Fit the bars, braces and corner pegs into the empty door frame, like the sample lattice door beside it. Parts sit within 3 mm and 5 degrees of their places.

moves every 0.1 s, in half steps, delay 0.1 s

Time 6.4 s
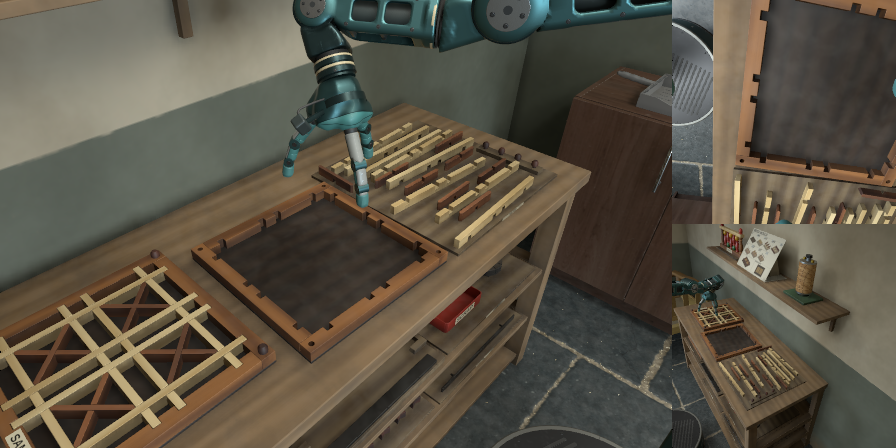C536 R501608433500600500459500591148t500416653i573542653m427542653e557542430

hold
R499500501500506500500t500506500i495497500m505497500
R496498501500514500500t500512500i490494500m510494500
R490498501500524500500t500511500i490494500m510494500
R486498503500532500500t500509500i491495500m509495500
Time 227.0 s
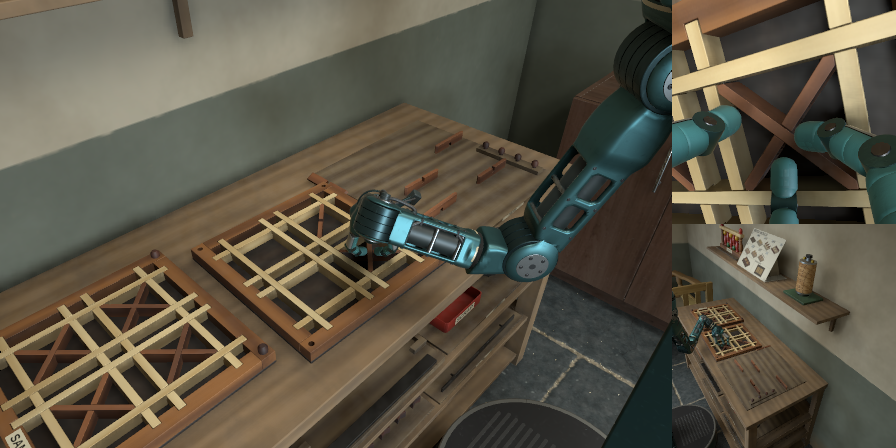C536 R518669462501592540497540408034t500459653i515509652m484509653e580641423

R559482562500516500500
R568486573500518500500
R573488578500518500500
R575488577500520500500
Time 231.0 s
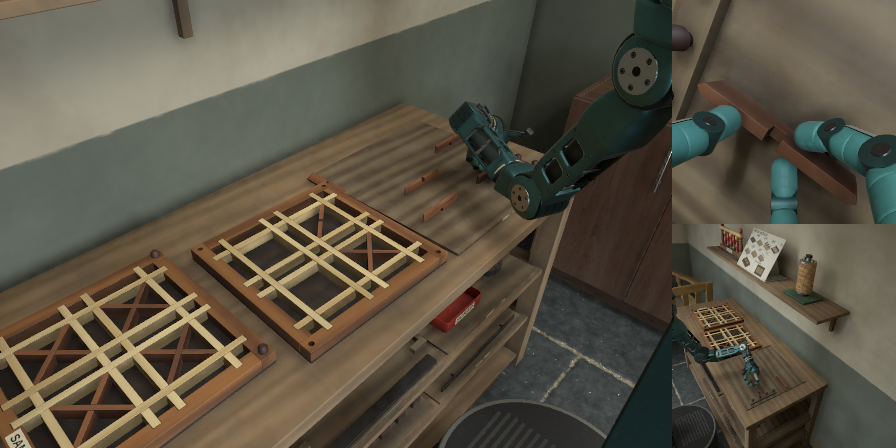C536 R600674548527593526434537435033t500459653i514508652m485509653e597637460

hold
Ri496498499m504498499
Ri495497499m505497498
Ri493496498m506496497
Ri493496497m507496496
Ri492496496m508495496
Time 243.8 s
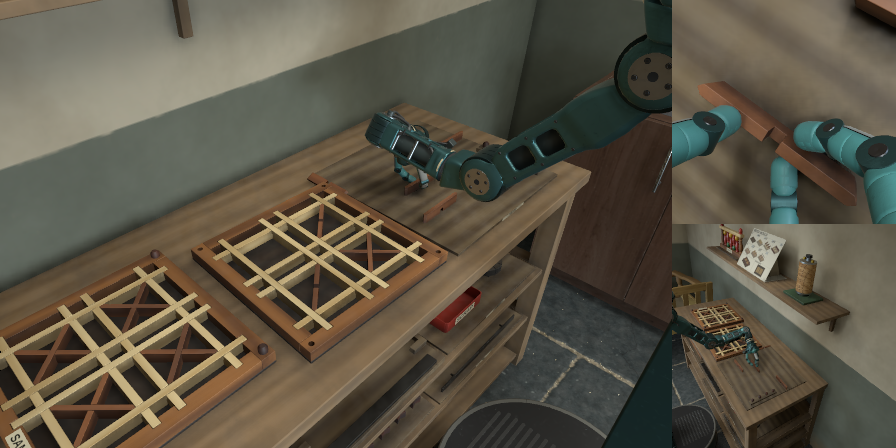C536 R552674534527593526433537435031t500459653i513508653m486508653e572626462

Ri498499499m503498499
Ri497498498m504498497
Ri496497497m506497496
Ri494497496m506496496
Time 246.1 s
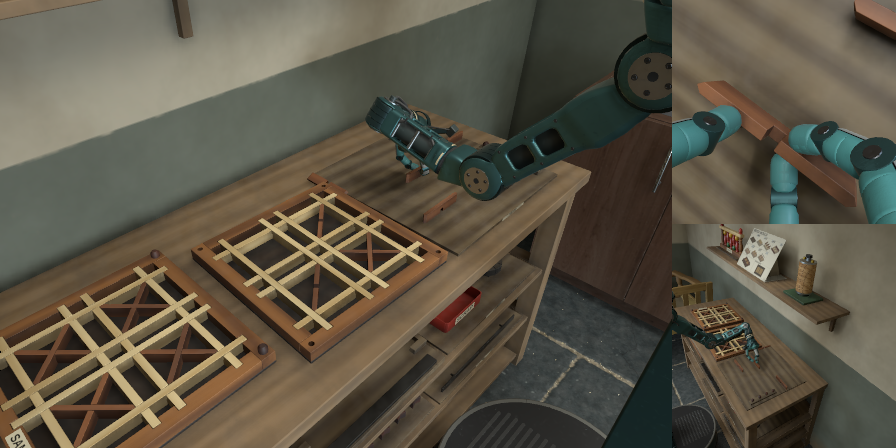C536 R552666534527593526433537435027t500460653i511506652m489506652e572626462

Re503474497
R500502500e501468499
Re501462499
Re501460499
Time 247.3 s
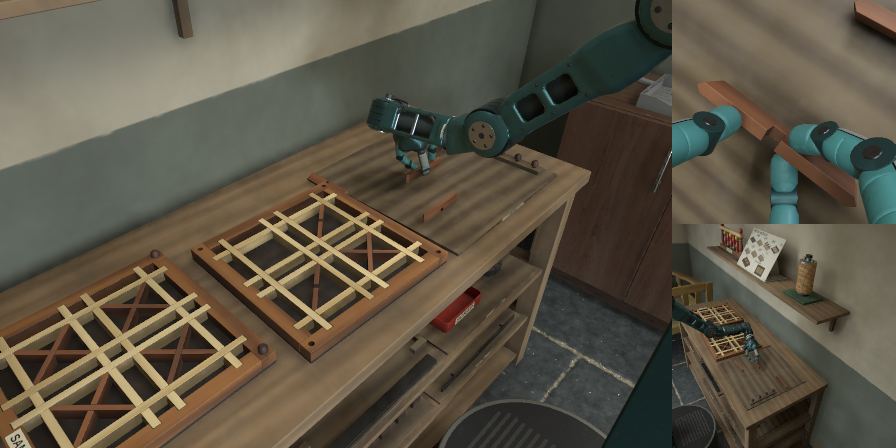C536 R552666534527593526433537436027t500460653i511506652m489506652e571603463

hold
hold
R493494499509506505500
R486490497519514512500
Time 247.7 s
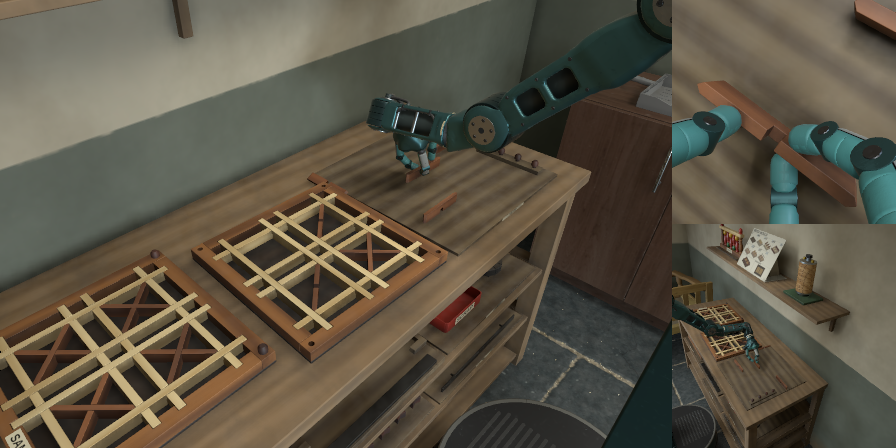C536 R552665534527593526433537435027t500460653i511506652m489506652e570601464

R474484495529524519500
R464480494532534525500
R453476494528540529500
R448478494521544531500
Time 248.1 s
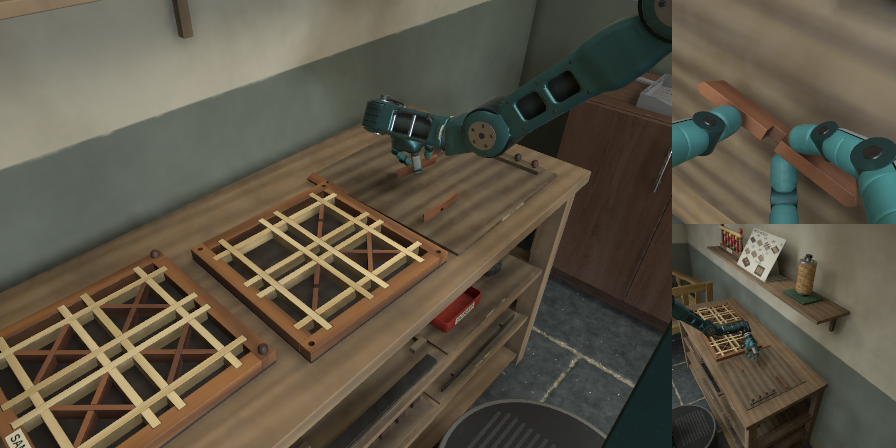C536 R547662534520590538419538454027t500460653i511506652m489506652e569602461

R446480493515544534500
R446480493509544537500
R443480490505544538500
R443480490502544541500
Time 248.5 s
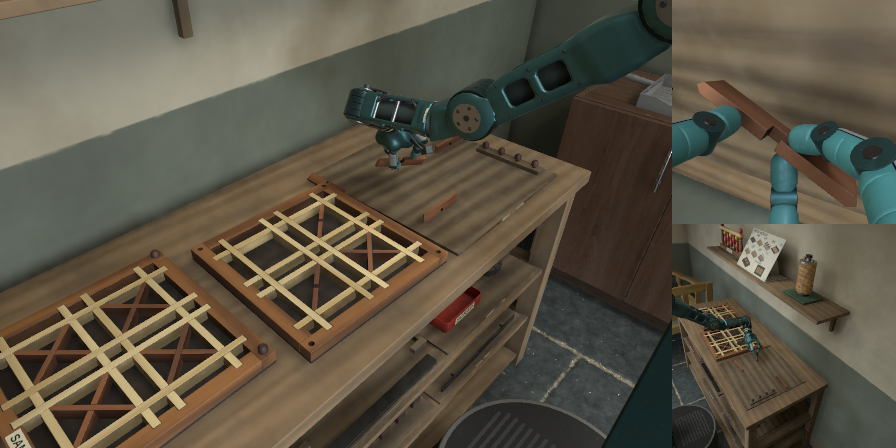C536 R536658533512589544403520486027t500460653i511506652m489506652e561594464

R443482487497542541500
R442482486492542543500
R440482484490540543500
R442484483487538543500
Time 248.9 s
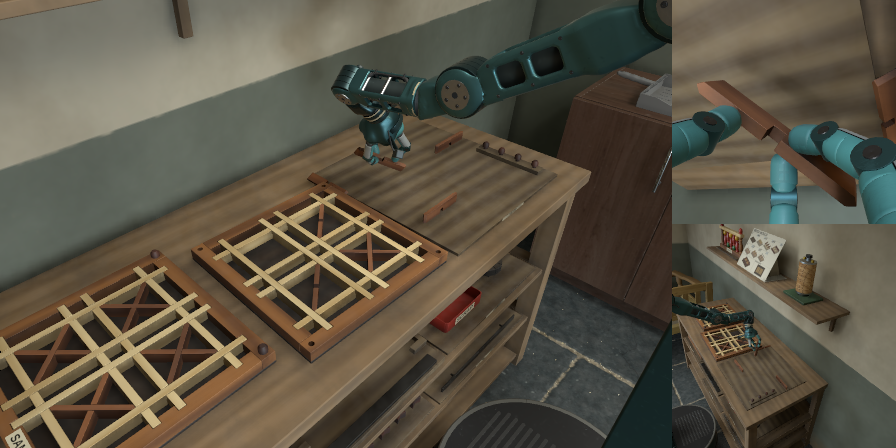C536 R523654530499591542402491518027t500460653i511506652m489506652e556586468

R443484482483536541500
R444484477478536543500
R444486474476534543500
R446486473473534540500
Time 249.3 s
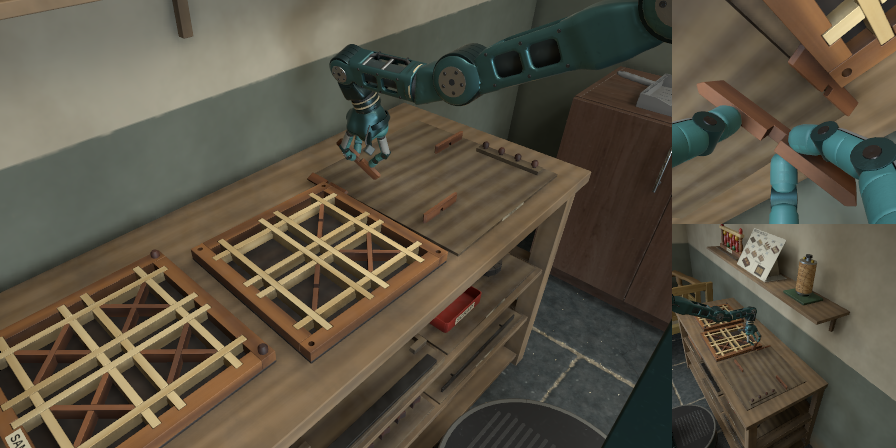C536 R510651525481592534418466546027t500460653i511506652m489506652e556582471

R447486472471532539500
R448488470467532538500
R450490466465532536500
R451488464464532535500
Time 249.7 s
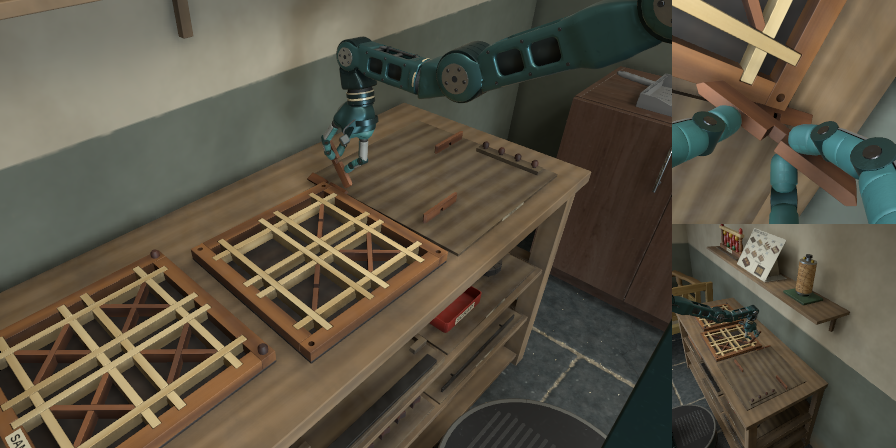C536 R499649519463590522443459571027t500460653i511506652m489506652e558581474

R454492461461532532500
R457492461460532531500
R458492460458532529500
R461492457458532526500
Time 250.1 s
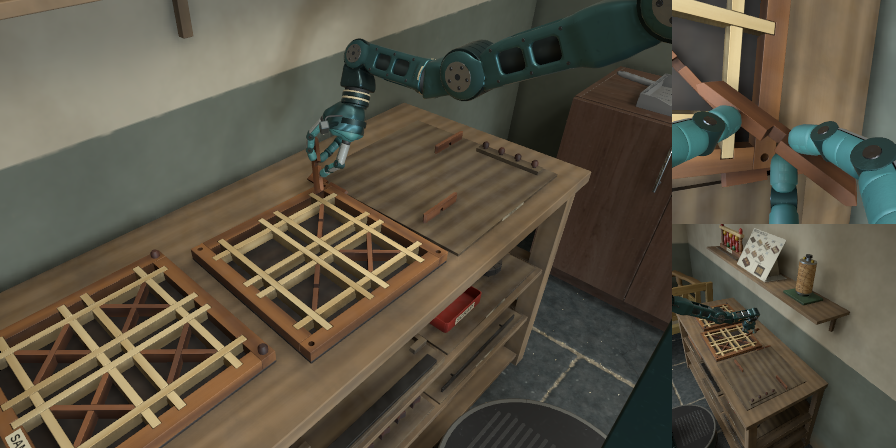C536 R488646511446584509471471591027t500460653i511506652m489506652e560582475

R462492456457532522500
R465494453455534521500
R468494453455534518500
R471494453455536515500
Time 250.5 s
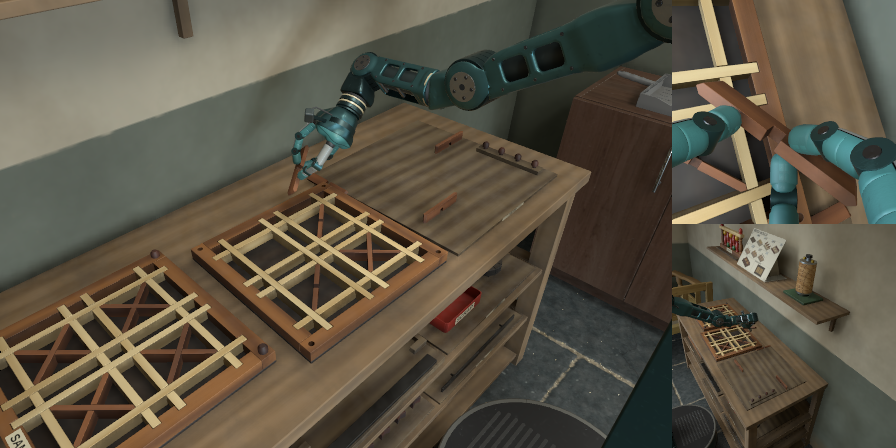C536 R480645502434575499497498600027t500460653i511506652m489506652e563587473

R473492453455536510500
R475496451455536507500
R476496452456538505500
R479496452459540502500
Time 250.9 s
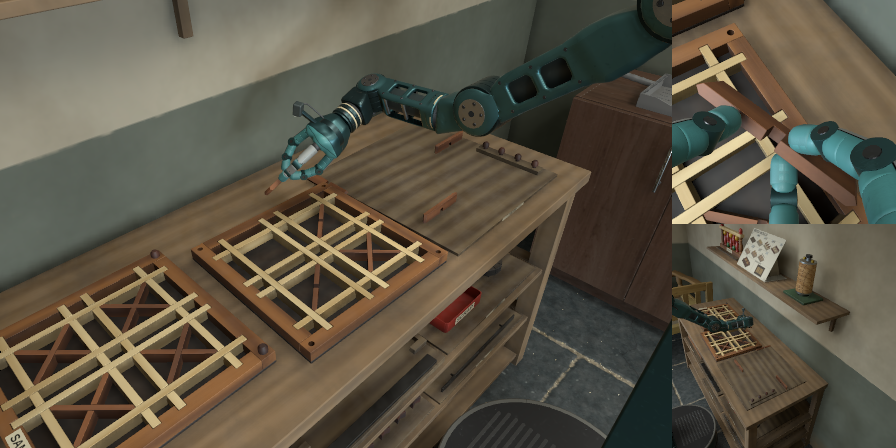C536 R474643491428569494522531592027t500460653i511506652m489506652e566596466

R483496451460542498500
R483496451460544495500
R485498452462544491500
R485498455464544485500
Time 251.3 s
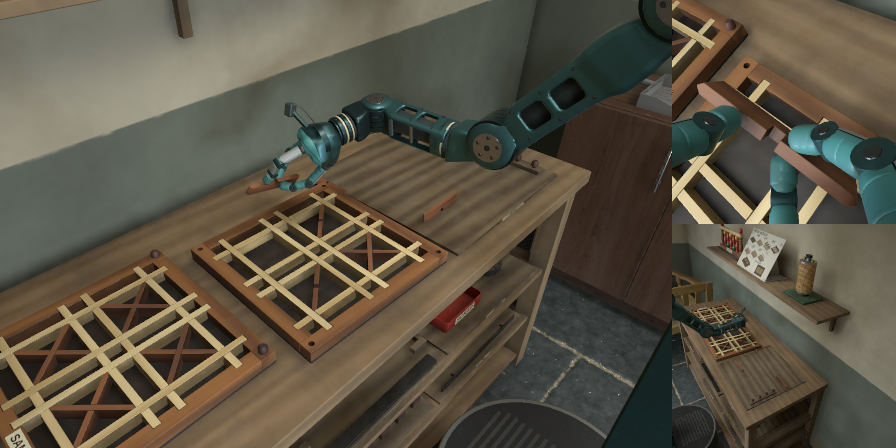C536 R470643481427569496548555569027t500460653i511506652m489506652e572607455

R486500456467546482500
R488500458470546479500
R491502458474544475500
R491500461475542471500
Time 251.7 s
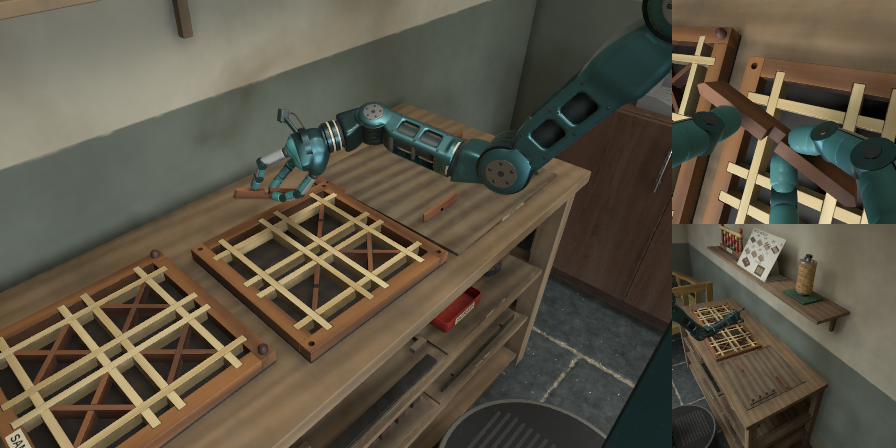C536 R467643472436577501572560535027t500460653i511506652m489506652e574612445

R489502471481536471500
R491504480487528471500
R495506487491518475500
R498504493494512483500
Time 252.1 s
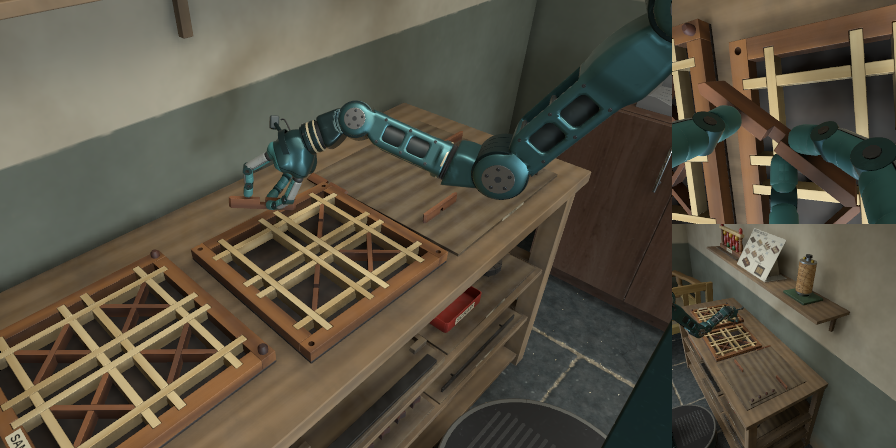C536 R466644466454589504589546507027t500460653i511506652m489506652e569610441

R500502497497506492500
hold
hold
hold
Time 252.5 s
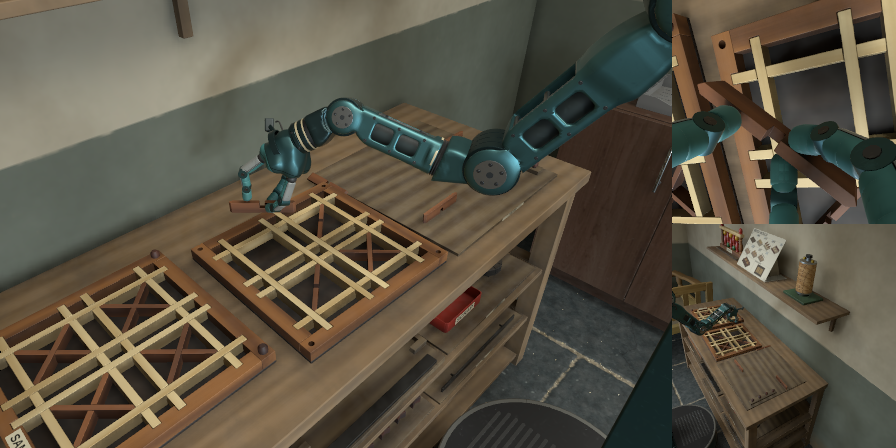C536 R465644465461592504592539501027t500460653i511506652m489506652e565608440

hold
R500508500
R500524500e500518500
R501540499e500536500
R501552499e500546500
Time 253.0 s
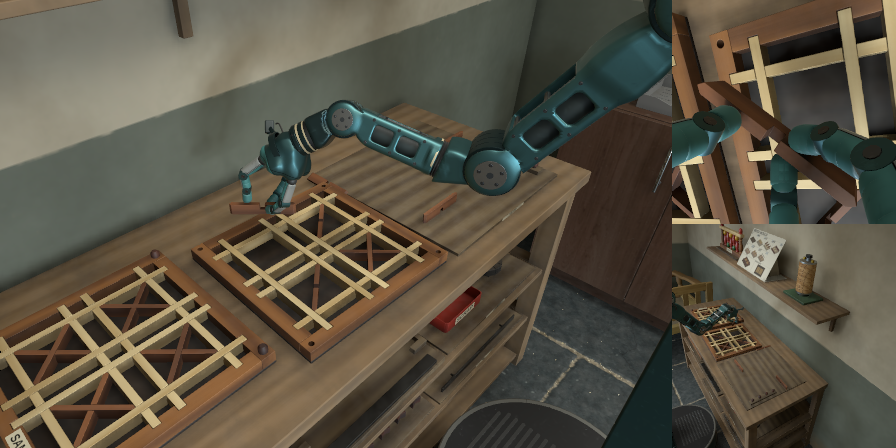C536 R465646465461592504592539501027t500460653i511506652m489506652e565609440

R500548500e500544500
R500546500e500542500
R500540500e499540499
R500538500e497540500
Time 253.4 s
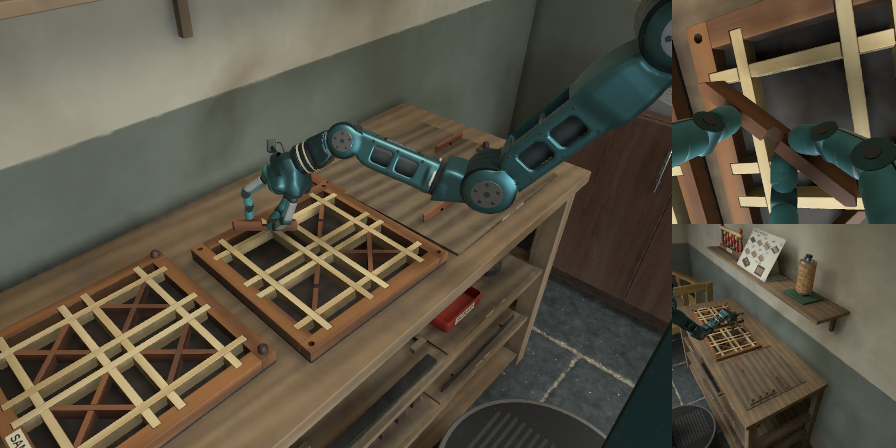C536 R466657465461592503592539501027t500460653i511506652m489506652e566618440

R500538500e497542500
R500540500e500542500
R501536501e499540501
R501522501e497532500
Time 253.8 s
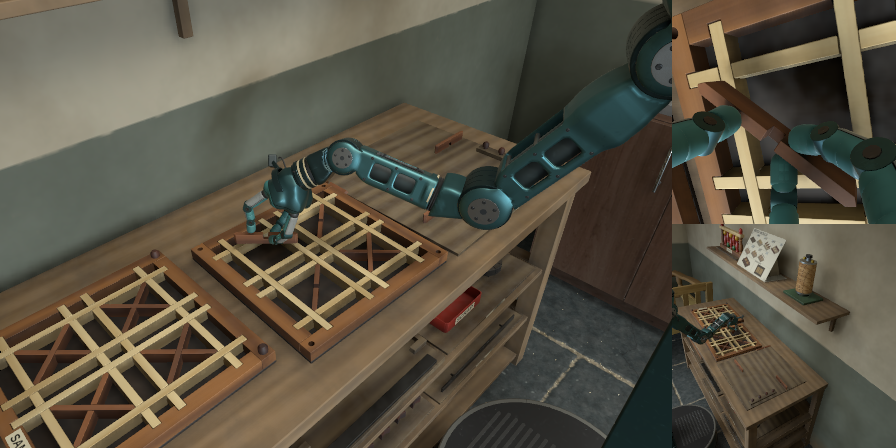C536 R466665465461592504592539501027t500460653i511506652m489506652e566627440

R500506500e497516500
hold
hold
hold
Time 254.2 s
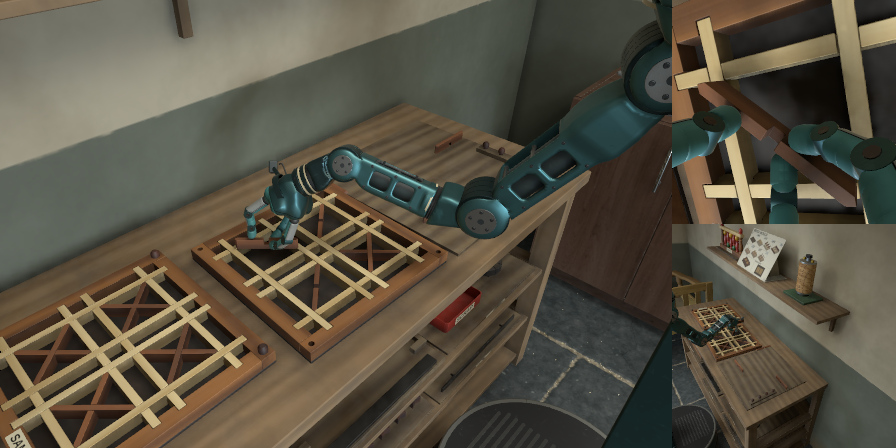C536 R465668465461592504592539501027t500460653i511506652m489506652e565631440

hold
R501506501
R502510504
R503510503
R501508501
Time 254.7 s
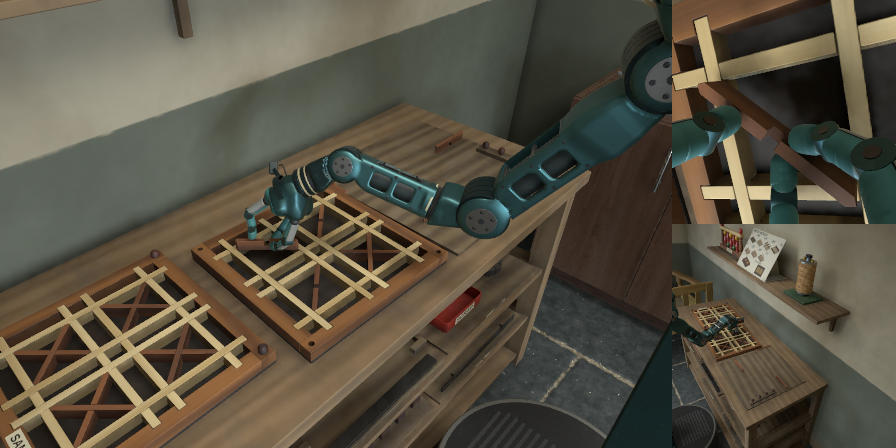C536 R466669465461592503592539501027t500460653i511506652m489506652e566631440

R500510500
R500512500
hold
hold
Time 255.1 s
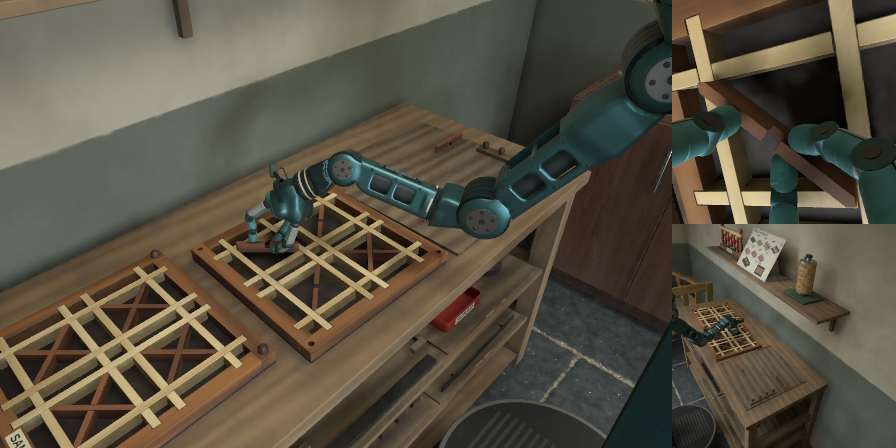C536 R466671465461592504592539501027t500460653i511506652m489506652e566631440

hold
R500508500
R500514500
R500516500
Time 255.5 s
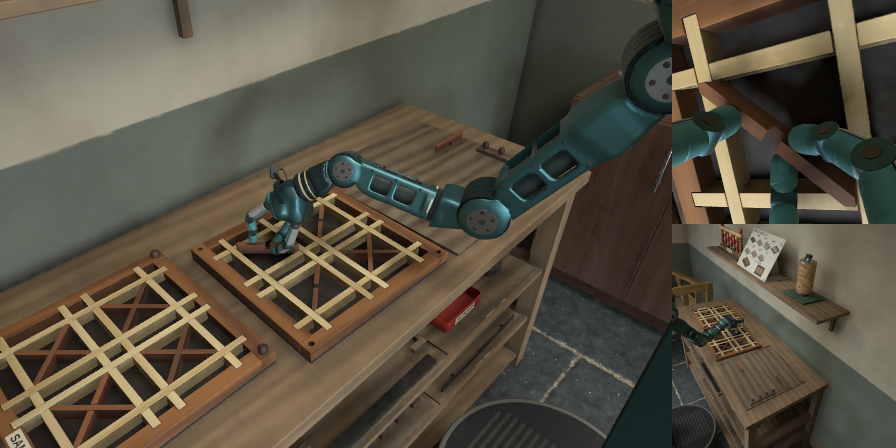C536 R466672465461592504592539501027t500460653i511506652m489506652e566631440

R500512500
R500508500
hold
hold
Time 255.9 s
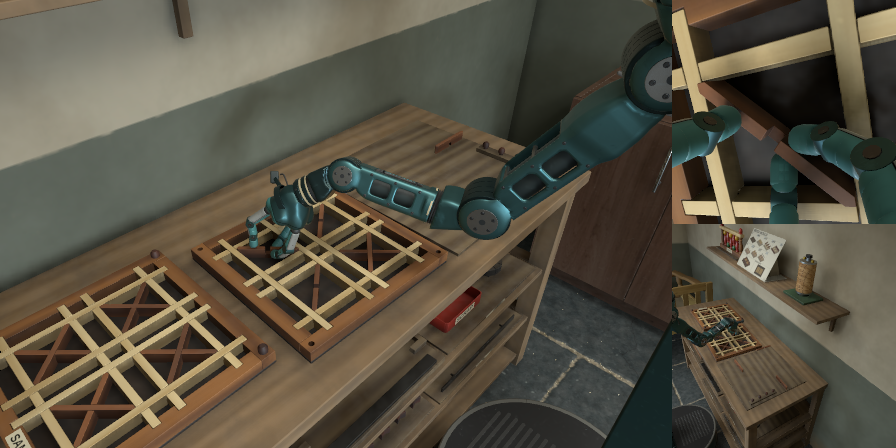C536 R466674465461592504592539501027t500460653i511506652m489506652e566631440

hold
Ri506503500m494503500
Ri506504499m494504499
Rm494504499
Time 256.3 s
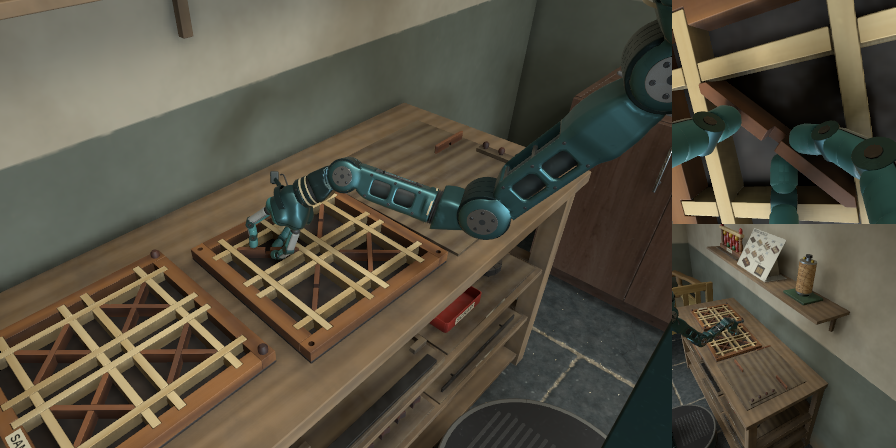C536 R466674465461592504592539501030t500460653i513507652m487507652e566631440

Ri504502500m496502500
Ri500500501m498501502
Ri498499501m500500502
Rm504498502
Rm505497501
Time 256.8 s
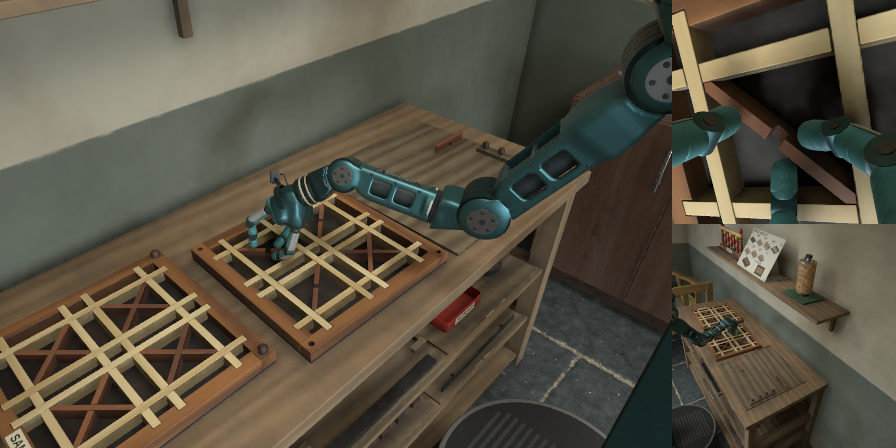C536 R466674465461592503592539501036t500460653i517510652m484509652e566631440

hold
Rm500500499
Rm498501499
Rm497502499
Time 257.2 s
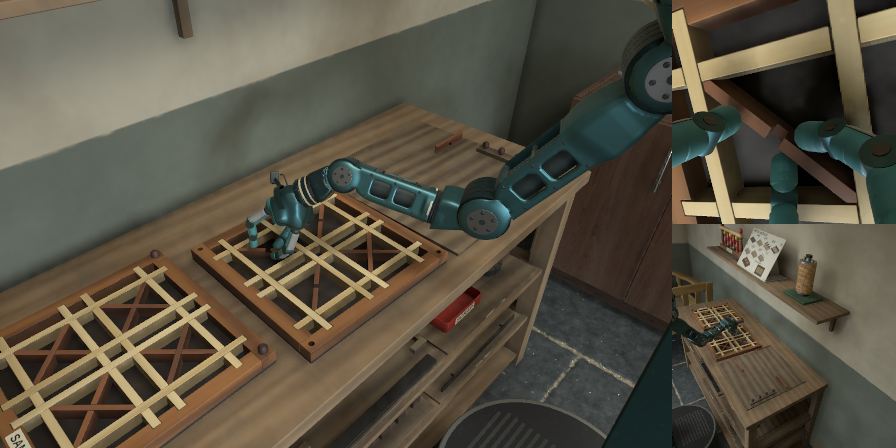C536 R466674465461592503592539501031t500459653i515509652m488507653e566631440

R500496500t500503500i505503500m493504500
R500478500t500509500
R503460503501502499500t500512500i504502500
R519456521500504497500t500512500
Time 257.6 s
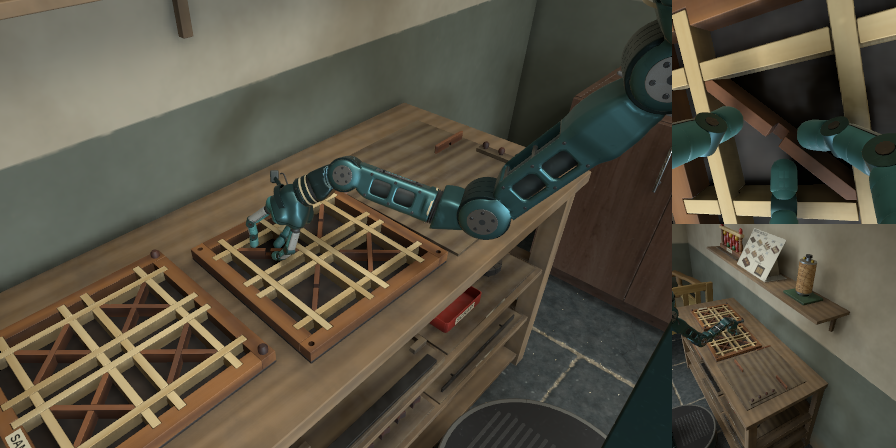C536 R466673465461592504592539501036t500463653i518510652m482510652e566631440

R541464542498508496500t500502499i498499499m502499499
R558468561498512496500t500507497i488493495m512493495
R567468572498514496500t500505500i501500500m499500500
R571466576498514496500t500503501m497502501
